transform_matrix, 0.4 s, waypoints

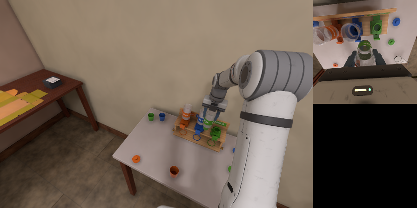R 603 -20 296, -1 0 -100, -28 -96 0, 51. Base. Camera 7 166 856, 75 14 -65, 19 -98 0
matrix: 0.961 -0.277 -0.010 0.603 -0.277 -0.961 -0.002 -0.020 -0.009 0.004 -1.000 0.296; gripper: 0.051
base: 0.000 0.000 0.000

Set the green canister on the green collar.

matrix: 0.961 -0.277 -0.009 0.632 -0.278 -0.961 -0.006 -0.093 -0.007 0.008 -1.000 0.277; gripper: 0.048
